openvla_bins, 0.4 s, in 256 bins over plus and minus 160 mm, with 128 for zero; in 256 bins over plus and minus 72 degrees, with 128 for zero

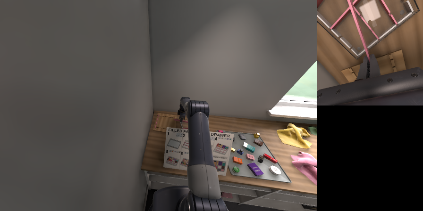R 211 139 983, 0 77 64, -27 62 -74, 3. Base. Camera 825, 0 -77 -64

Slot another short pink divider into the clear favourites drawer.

172 133 124 128 171 164 0 128 128 128
